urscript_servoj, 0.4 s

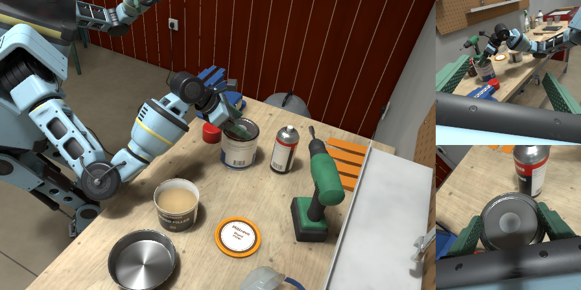R joints 59 47 -8 111 -140 86 25, 595 -417 1037, 75 -5 -66, -9 -100 -2, 82. L joints 78 30 -24 114 -66 64 -50, 435 49 1221, -7 -100 -7, -91 9 -40, 110. Torso joints 426. Camera 275 -1130 1658, 25 70 -67, 96 -29 5
servoj([1.0230, 0.8285, -0.1334, 1.9420, -2.4490, 1.5061, 0.4333]) # right
rq_move(65) # right
servoj([1.3600, 0.5218, -0.4178, 1.9899, -1.1567, 1.1130, -0.8698]) # left
rq_move(0) # left
set_torso([0.426])

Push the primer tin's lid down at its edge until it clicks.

servoj([1.0043, 0.8228, -0.1385, 1.9257, -2.4574, 1.4800, 0.4284]) # right
servoj([1.3634, 0.5191, -0.4205, 1.9855, -1.1582, 1.1135, -0.8701]) # left
